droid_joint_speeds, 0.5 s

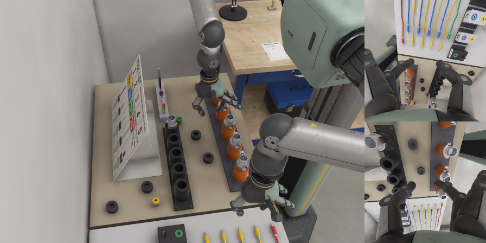R joints 104 15 -111 115 -66 10 11, 399 -18 1087, -8 4 -100, -100 4 9, 40, tips 0 -30 145, 23 102 130, 0 28 146, -23 103 129. L joints 121 74 -122 120 -84 7 -46, 416 398 1134, -1 -1 -100, 100 0 -1, 46, tips 0 33 145, 23 -102 129, 0 -31 146, -23 -102 129. Torso joints 907. Base. Camera 707 760 1951, -17 -65 -74, -97 24 1

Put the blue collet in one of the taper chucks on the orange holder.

[0.27, 0.53, -0.21, -0.08, -0.07, 0.24, -1.03, 0.68, 0.000, 0.000, 0.000, 0.000, 0.000, 0.000, 0.000, 0.000, 0.000, 0.000, 0.000, 0.000, 0.00, 0.00, 0.00, 0.00, 0.00, 0.00, -0.01, 0.63, 0.000, 0.000, 0.000, 0.000, 0.000, 0.000, 0.000, 0.000, 0.000, 0.000, 0.000, 0.000, 0.000, 0.000, 0.000, 0.000]
